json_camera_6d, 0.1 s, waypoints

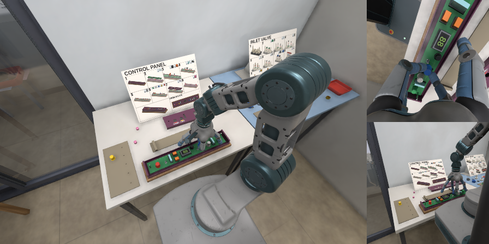R 81 100 772, 0 61 79, -6 -79 61, 13, tips 0 -17 157, 97 0 156, 0 16 157, -98 0 156. Base. Head -23 52. Camera 757, 0 -61 -79
{"arm": {"position": [0.081, 0.100, 0.772], "rotation": [-0.998, 0.042, -0.036, -0.055, -0.790, 0.610], "gripper": 0.013, "thumb": [0.000, -0.017, 0.157], "index": [0.097, 0.000, 0.156], "middle": [0.000, 0.016, 0.157], "ring": [-0.098, 0.000, 0.156]}, "base": [0.000, 0.000, 0.000], "head": [-0.397, 0.915]}

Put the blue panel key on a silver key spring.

{"arm": {"position": [0.079, 0.102, 0.773], "rotation": [-0.998, 0.041, -0.036, -0.055, -0.791, 0.610], "gripper": 0.000, "thumb": [0.000, -0.010, 0.154], "index": [0.097, 0.000, 0.156], "middle": [0.000, 0.004, 0.152], "ring": [-0.099, 0.000, 0.155]}, "base": [0.000, 0.000, 0.000], "head": [-0.395, 0.915]}
